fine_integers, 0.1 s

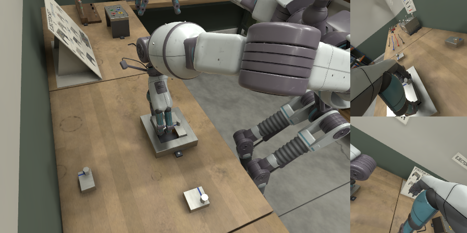R 626 -243 1197, 0 0 -100, 100 0 0, 119, tips 21 -14 152, 30 130 154, 6 130 155. L 673 98 942, -2 -1 -100, 22 -97 1, 69, tips 22 -14 153, 34 -104 155, 9 -104 155. Base. Camera 767 656 1559, -18 -67 -72, -98 19 7
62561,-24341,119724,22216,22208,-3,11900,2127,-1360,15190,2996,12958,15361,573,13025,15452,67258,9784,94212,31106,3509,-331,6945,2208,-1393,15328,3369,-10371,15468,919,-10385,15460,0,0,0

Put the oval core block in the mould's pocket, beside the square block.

62509,-24351,119747,22214,22207,5,11900,2124,-1353,15192,2996,12954,15362,572,13023,15453,67380,9521,93834,31113,3509,-328,5477,2433,-4290,14920,3267,-9007,15377,816,-8921,15226,6,-1,-1
